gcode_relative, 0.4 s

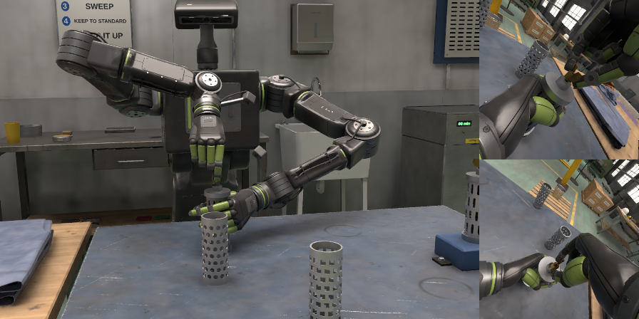R 454 -60 171, 6 0 -100, 99 -14 6, 8, tips 15 31 124, 16 63 125, 7 44 68, -10 41 60, -22 40 54. L 444 -102 88, -17 -96 -21, -98 17 0, 0, tips 22 -46 117, 25 -77 128, 5 -42 105, -12 -53 116, -28 -104 102. Base. Camera 1477 -245 394, -96 22 -18, 23 97 -1

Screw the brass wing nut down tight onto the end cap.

T1 G91 G1 X-0.4 Y-0.2 Z3.2 A0.1 B-0.1 C-46.0 S6.8
T1 M100 (middle) 0.0 -0.6 1.2
T1 M100 (ring) 0.1 0.0 1.1
T1 M100 (little) 0.8 -1.1 2.3
T2 G91 G1 X0.1 Y0.7 Z0.1
